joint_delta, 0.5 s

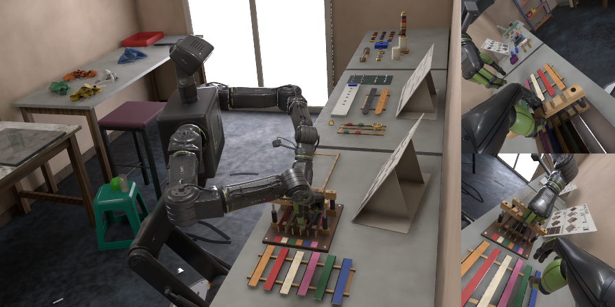R joints 82 83 -83 105 118 -66 -54, 401 -342 191, -1 0 -100, 35 94 0, 35, tips 15 21 125, 23 72 126, 6 72 125, -10 40 66, -21 39 60. L joints 85 5 -95 87 103 -52 -30, 375 -159 145, 1 1 -100, 27 96 1, 13, tips 15 -32 124, 23 -60 125, 7 -61 125, -10 -43 56, -22 -41 51. Torso joints 419. Base. Camera 430 -1547 1051, -16 88 -45, 98 12 -13

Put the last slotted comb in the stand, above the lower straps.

R500500500500500500500499t500500500i500500500m500500500r500500500l501500499 L485508499502495517506487t502482494i498511496m499507497r500500500l500500501 B500500500
